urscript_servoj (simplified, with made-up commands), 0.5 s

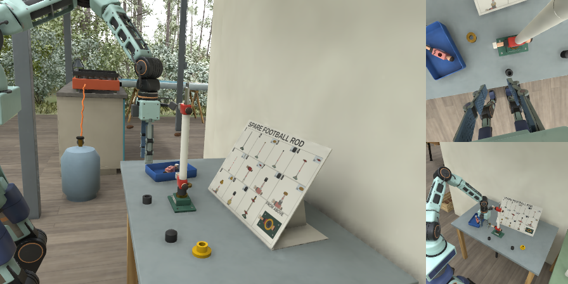R joints -30 56 -48 109 60 45 -55, 489 -54 150, 0 0 -100, 4 -100 0, 56. Torso joints 408. Base. Camera 312 -1082 453, 36 90 -23, 93 -35 7
servoj([-0.5264, 0.9719, -0.8344, 1.9082, 1.0486, 0.7842, -0.9591])
rq_move(152)
set_torso([0.408])
set_base([0.000, 0.000, 0.0000])

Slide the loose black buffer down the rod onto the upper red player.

servoj([-0.3665, 1.1376, -0.7480, 1.8413, 1.2152, 0.7172, -0.8833])
